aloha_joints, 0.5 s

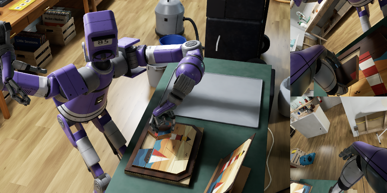R joints 70 123 17 88 117 -96 96, 326 -423 503, 62 53 -57, 40 -85 -35, 96, tips 15 -12 123, 21 106 124, 4 106 125, -13 107 122. L joints 135 35 -94 97 129 -71 -86, 474 17 122, 28 -14 -95, 73 67 12, 49, tips 15 -13 124, 23 -77 125, 6 -77 125, -10 -42 56. Torso joints 352. Base. Camera 1289 -814 1151, -60 54 -59, 69 72 -4
[2.362, 0.603, -1.644, 1.692, 2.248, -1.239, -1.503, 0.51, 0.015, -0.013, 0.124, 0.023, -0.077, 0.125, 0.006, -0.077, 0.125, -0.010, -0.042, 0.056, 1.224, 2.141, 0.291, 1.542, 2.046, -1.677, 1.682, 1.00, 0.015, -0.012, 0.123, 0.021, 0.106, 0.124, 0.004, 0.106, 0.125, -0.013, 0.107, 0.122, 0.352, 0.000, 0.000, 0.000]

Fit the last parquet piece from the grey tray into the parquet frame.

[2.287, 0.379, -1.672, 1.579, 2.363, -1.424, -1.492, 0.35, 0.016, -0.035, 0.121, 0.023, -0.067, 0.123, 0.006, -0.066, 0.122, -0.010, -0.041, 0.057, 1.224, 2.142, 0.292, 1.541, 2.048, -1.677, 1.682, 1.00, 0.015, -0.012, 0.123, 0.021, 0.106, 0.124, 0.004, 0.106, 0.125, -0.013, 0.107, 0.122, 0.351, 0.000, 0.000, 0.000]
